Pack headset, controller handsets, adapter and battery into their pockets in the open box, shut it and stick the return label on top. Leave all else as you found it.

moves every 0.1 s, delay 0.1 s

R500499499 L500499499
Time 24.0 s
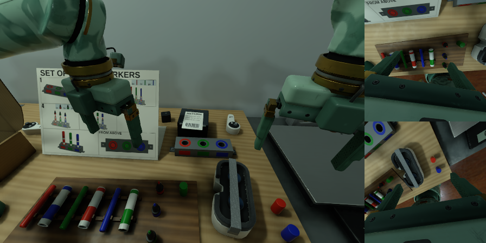C536 R551551294500600500593500463110e604502246 L464556312500600501593500462110e394517302 E522536

E490506
E466522
E438539
E421550
E425548
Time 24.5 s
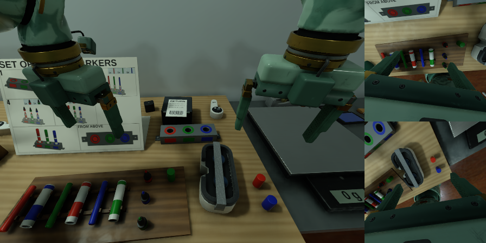C542 R540549302500600500598500478110e600500263 L452553306500600501597500477110e384515285 E513542

E449533
hold
hold
hold
hold
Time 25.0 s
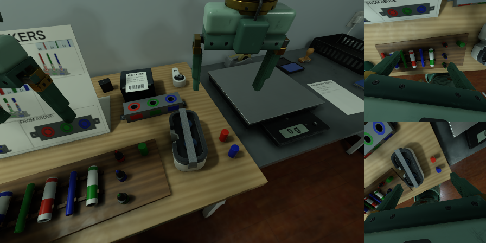C550 R523547311500600500600500500110e591498286 L436551295500600501600500500110e375512259 E500550

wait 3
R500497499 L500497499
R500491499e499493497 L500492499e500491497
R500485498501500500500e499487495 L500486498501500500500e501484495
R500481497e498482493 L500481497e502479494
R500478498e497479492 L500478498e502477494
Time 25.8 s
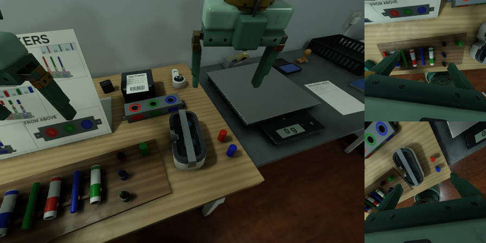C550 R523546313500600501600500501110e590499287 L436551297500600501600500500110e375513260 E500550

R500474500e496476491 L500474500e503474494
R500472499e496475490 L500472499e504473494
R500477498e497478492 L500476499e503476494
R500480499e498480493 L500480500e502478495
R500479500e497479493 L500479500e503477495
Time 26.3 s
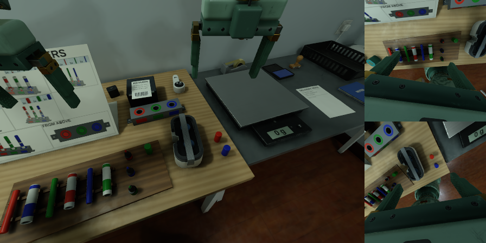C550 R523545319500600501600500501110e588498289 L436549303500600501600500500110e377511263 E500550

R501478500e497479493 L500479499e503477495
R501481499e498480494 L500480499e502478495
R500478500e497478493 L500478500e503476495
R500478500e497478493 L500478500e503477495
R500481499e497480494 L500480499e502479496
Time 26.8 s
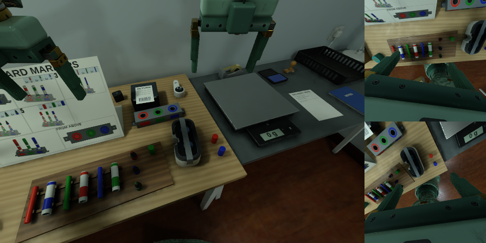C550 R523545325500600501600500501110e587499291 L436549309500600501600500500110e378510266 E500550

R500481499e497480494 L500480499e502478496
R500478500e497478494 L500478500e503477495
R500478500e497479494 L500479500e503478496
R500479500e497480495 L500480500e503478496
R500480500e497480495 L500480500e502478496
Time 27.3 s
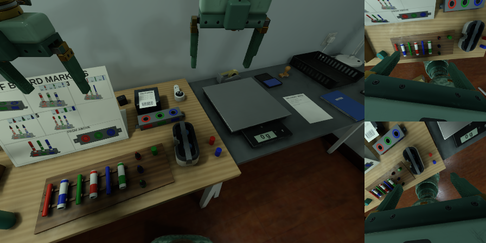C550 R523545330500600501600500501110e585499293 L436550314500600501600500500110e380510269 E500550

R500480499e497479495 L501480500e502478496
R500480499e497479495 L501480499e503478497
R500480500e497480495 L500479500e502478497
R500481501e497481496 L499480500e502478497
R501482501e497480496 L500482500e502478497
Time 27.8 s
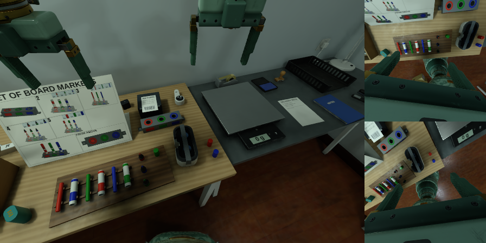C550 R523546335500600501600500501110e583499295 L436550319500600501600500500110e381509272 E500550

R501485500e498482497 L500485500e502480498
R500489500500500500500e498487498 L500489500e502485499
R500494500e499493500 L500494500e502491499
hold
R500499500
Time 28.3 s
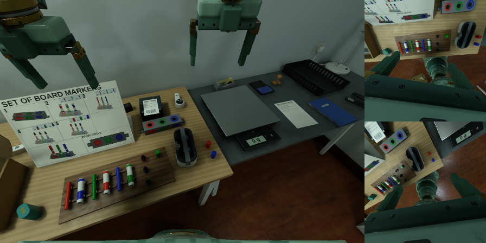C550 R523549338500600500600500501110e582499296 L436553322500600501600500500110e382508274 E500550

L500499500500500500500
hold
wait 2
R500500499499501501500
R498502497498503504500
R497505496497506507500e509505500
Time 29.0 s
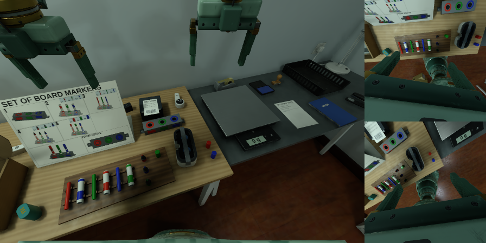C550 R523549338499600500600501500110e582499296 L436553322500600501600500500110e382508274 E500550

R496507495495509509500e510506500 L501499499
R494508494493511511500e513509500
R493508493491514514500e516512501
R491507491489517516500e520515500
R490506490486520518500e523517498
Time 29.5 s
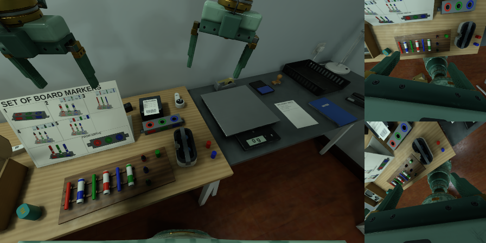C550 R520553335480598491597518481110e588504296 L436553322500600501600500500110e382508273 E500550

R489504491483524520500e525520497
R489500492479528521500e527521495
R489495494475530522500e528523493
R491490497471533523500e530525490
R496486502466536524500e533528486
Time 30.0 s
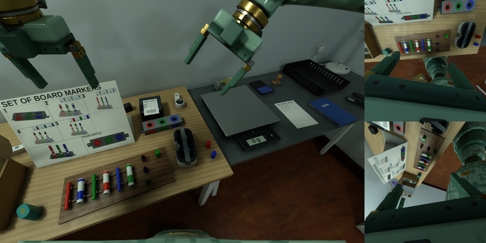C550 R514554331439577479565532431110e601514295 L436553322500600501600500500110e382508273 E500550

R502483508461538525500e532530484
R509481515456539526500e532528480
R518482522452539526500
R528486529447539527500
R539493534444539528500
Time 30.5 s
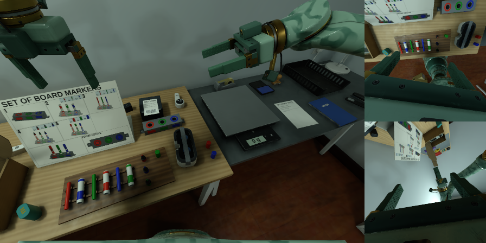C550 R516545337404528498496476403110e618529285 L436553322500600501600500500110e382508273 E500550

R550503536441539530500
R559513534441538531500
R566525530441537533500
R571536523443537534500
R575547513444538534500
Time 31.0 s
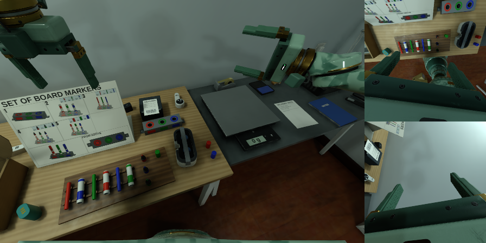C550 R544549355416502554492401491110e632540267 L436553322500600501600500500110e382508273 E500550

R576554500446539534500
R573558486449539534500
R570561473452539532500
R564559463457540529500
R557554455461540525500
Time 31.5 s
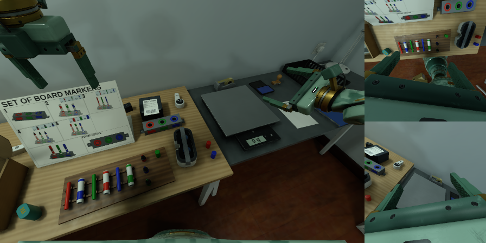C550 R584579353460536584569451554110e639543244 L436553322500600501600500500110e382508274 E500550

R551547450465538520500
R546541446469537517500
R540534444472536513500
R534527444475534510500
R529521445478531508500
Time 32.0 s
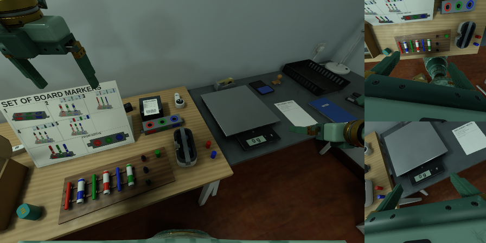C550 R611604325494577564600506501110e640536227 L436553322500600501600500500110e382508274 E500550

R524515447480528505500
R520510452483525503500
R516506458486522502500
R513504465488518501500
R509502472490514500500
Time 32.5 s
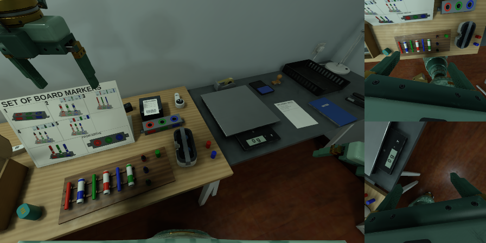C550 R623611298511594532586508449110e638530218 L436553322500600501600500500110e382508274 E500550

R506501478493511500500
R504500485495508499500
R503499492
R501499498499501500500
hold
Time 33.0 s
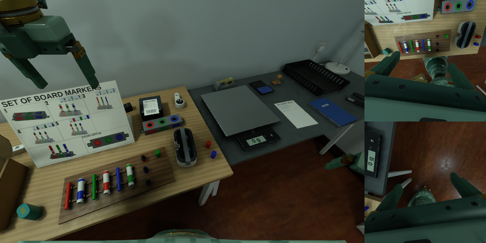C550 R627612287516597518575500434110e637526216 L436553322500600501600500500110e382508274 E500550

R500500500
hold
R498500501500500500495 L501501500500501500500
R489500506 L506507502500508500500
R478500512500500500486 L511514504500515500500
R467500519 L517521506500522500500
